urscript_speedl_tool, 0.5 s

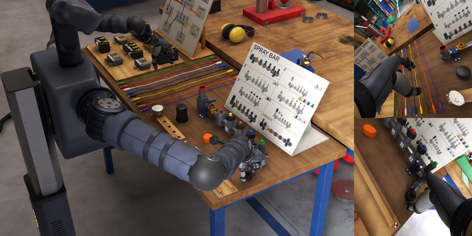R 192 1107 1314, 0 100 0, 54 0 84, 44, tips 15 17 125, 23 76 125, 7 76 125, -10 40 66, -21 39 59. L -103 923 1823, 0 100 0, -80 0 -61, 60, tips 15 -9 124, 24 -84 125, 6 -85 126, -10 -40 66, -21 -39 60. Base. Camera 1985, -3 55 84, 100 5 0

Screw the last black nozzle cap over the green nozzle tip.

speedl(in_tool([0.000, 0.000, 0.002, 0.00, 0.00, 0.00]), a=5) # right
rq_move(170) # right
set_thumb([0.000, 0.012, 0.000]) # right
set_index([-0.001, -0.010, -0.001]) # right
set_middle([0.000, -0.015, 0.000]) # right
set_ring([0.000, 0.000, 0.000]) # right
set_little([0.000, 0.000, 0.000]) # right
speedl(in_tool([0.000, 0.000, 0.000, 0.00, 0.00, 0.00]), a=5) # left
rq_move(95) # left
set_thumb([0.000, 0.000, 0.000]) # left
set_index([0.000, 0.000, 0.000]) # left
set_middle([0.000, 0.000, 0.000]) # left
set_ring([0.000, 0.000, 0.000]) # left
set_little([0.000, 0.000, 0.000]) # left
set_base([0.000, 0.000, 0.000])
